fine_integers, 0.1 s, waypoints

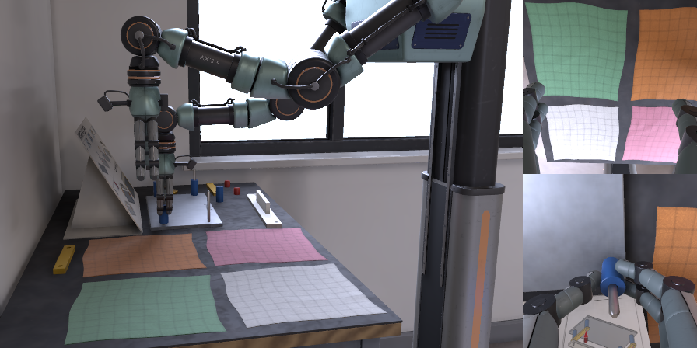R 570 -284 58, 2 2 -100, 0 100 2, 13, tips 0 -16 145, 12 14 146, -12 16 147. L 613 99 242, 0 0 -100, 0 -100 0, 126, tips 0 75 145, 12 -74 147, -12 -74 147. Base. Camera 619 1135 426, -21 -96 -19, -98 21 1
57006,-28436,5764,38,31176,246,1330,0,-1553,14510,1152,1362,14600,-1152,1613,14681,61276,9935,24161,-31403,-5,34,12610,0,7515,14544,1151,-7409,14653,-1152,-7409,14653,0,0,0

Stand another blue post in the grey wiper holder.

56943,-28378,4768,31,31168,247,0,0,-57,13905,1151,286,14201,-1151,275,14184,61285,10035,24147,-31409,-4,17,12610,0,7516,14543,1152,-7409,14653,-1152,-7409,14653,-5,42,2
